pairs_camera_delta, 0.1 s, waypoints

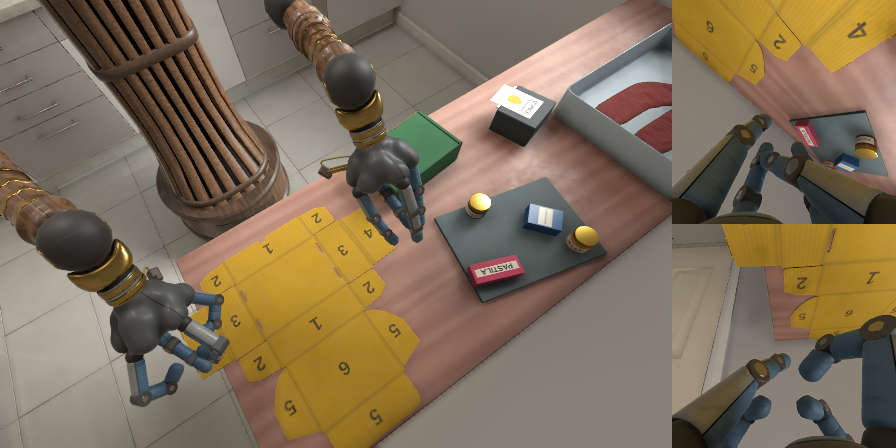R -225 240 595, 43 77 47, 84 -15 -53, 15, tips 0 -1 179, 34 0 132, 0 34 132, -35 0 132. L 130 -2 682, 39 78 49, -41 -32 85, 0, tips 0 -29 160, 32 -5 189, -1 -37 190, -32 -4 189. Base. Camera 1575, -8 -46 -89

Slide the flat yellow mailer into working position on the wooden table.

R: position x=+2 y=+13 z=+26 rotation rx=-0.1 ry=-0.4 rz=-0.2 grip=+1 thumb thumb_x=+0 thumb_y=+1 thumb_z=+0 index index_x=+0 index_y=+0 index_z=+1 middle middle_x=+0 middle_y=+0 middle_z=+1 ring ring_x=+0 ring_y=+0 ring_z=+0 | L: position x=+2 y=+13 z=+26 rotation rx=-0.1 ry=-0.5 rz=-0.2 thumb thumb_x=+0 thumb_y=+2 thumb_z=+1 index index_x=+0 index_y=+0 index_z=+0 middle middle_x=+0 middle_y=+3 middle_z=+0 ring ring_x=+0 ring_y=+0 ring_z=+0 | base forward=+0 left=+0 turn_left=+0.0
